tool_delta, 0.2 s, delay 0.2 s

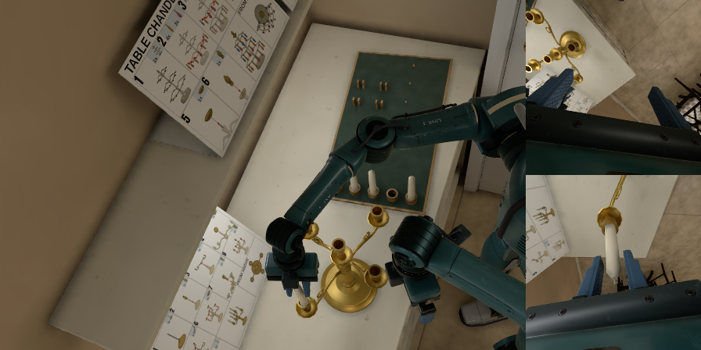R -193 1302 433, -2 97 -25, 100 0 -10, 30. L 52 1045 341, 0 100 0, 22 0 -98, 110. Base. Camera 1626, -18 85 49, 98 21 0

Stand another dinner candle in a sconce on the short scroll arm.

R500500488 L500500500 B500500500
